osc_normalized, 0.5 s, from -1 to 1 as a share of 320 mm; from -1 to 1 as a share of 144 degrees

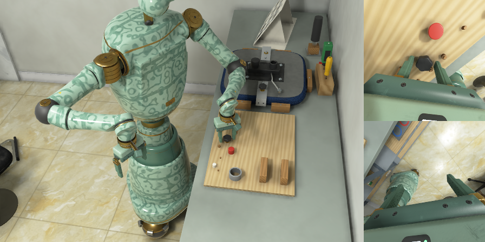R 358 -407 202, -1 0 -100, 0 -100 0, 110. L 430 76 35, 0 0 -100, -53 -85 -1, 52. Base. Camera 1296 -1010 1367, -55 51 -66, 72 69 -6

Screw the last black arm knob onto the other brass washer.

[0.000, 0.000, 0.000, 0.000, 0.000, 0.000, -1.00, -0.001, 0.002, -0.001, 0.000, 0.000, 0.000, 0.97, 0.000, 0.000, 0.000]
